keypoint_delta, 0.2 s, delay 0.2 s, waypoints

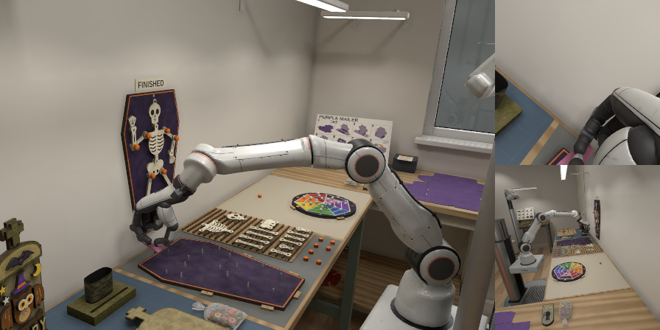R -237 560 1070, -2 100 -1, -94 -1 35, 0, tips 24 52 154, 26 80 156, 9 64 89, -14 61 80, -31 59 72. Base. Camera 641, 1 28 96, 100 -5 0

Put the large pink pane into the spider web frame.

R597501573500499495508499508t501504499i501496498m500500501r500500500l501500502 B500500500
